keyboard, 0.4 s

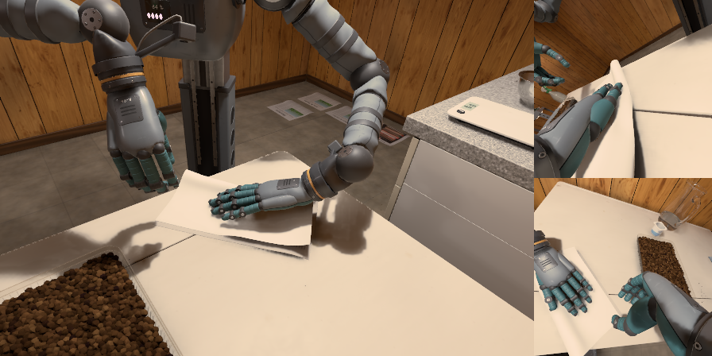R -140 314 434, 17 95 27, 24 23 -94, 34, tips 15 22 125, 21 71 126, 4 72 125, -13 72 122, -27 74 109. L 21 469 472, -22 97 -7, 96 21 -16, 32, tips 55 -105 73, 27 -147 92, 5 -157 97, -18 -146 97, -40 -124 85. Camera 1192, 3 60 80, 100 -6 0

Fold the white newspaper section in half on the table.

R> a2 f10 w13 k2 q1 j2 L> d6 s21 k1 q11 x15 thumb 2 1 1 index 0 3 3 middle -1 3 3
